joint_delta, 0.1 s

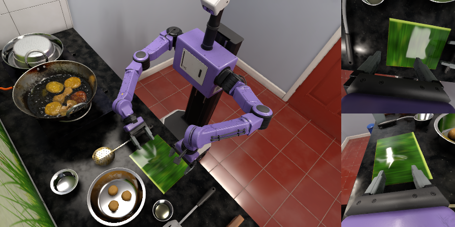R joints 85 -5 93 38 117 67 -86, 608 187 40, -6 84 -55, 100 7 0, 71. L joints 126 60 61 84 74 102 -10, 572 385 107, 17 -5 -98, 2 -100 5, 91. Torso joints 671. Camera 954 605 1033, -45 -39 -80, -75 65 12

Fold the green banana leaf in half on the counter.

R481489500483499495480500 L430415475388525518473500
